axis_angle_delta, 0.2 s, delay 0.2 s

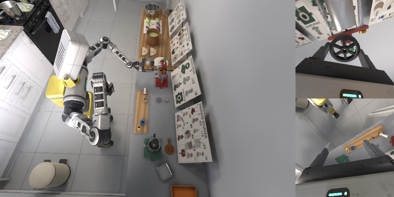R 260 -119 381, 0 1 -100, 50 87 1, 110. L 622 252 236, 99 -16 -1, 14 85 50, 87. Base. Camera 436 -575 1161, 9 47 -88, 99 -14 3

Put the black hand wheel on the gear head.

right position: 0.0 0.0 0.0
left position: 1.0 -0.1 -0.1; rotation: -0.31 0.75 0.58 0.1; gripper: 7.7
base: 0.0 0.0 0.0
